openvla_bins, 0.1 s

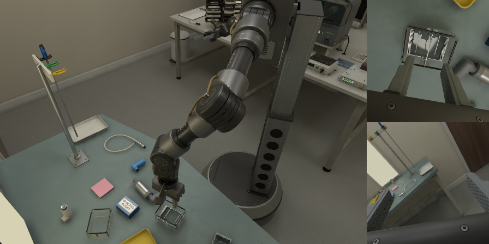R 111 -555 1727, -86 39 -32, -44 -27 86, 110. L -53 303 987, 1 76 66, -86 -33 38, 40. Base. Camera 1726, -2 -75 -66

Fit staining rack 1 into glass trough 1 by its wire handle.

128 128 128 128 128 128 255 128 117 118 128 128 128 94 128 128 128
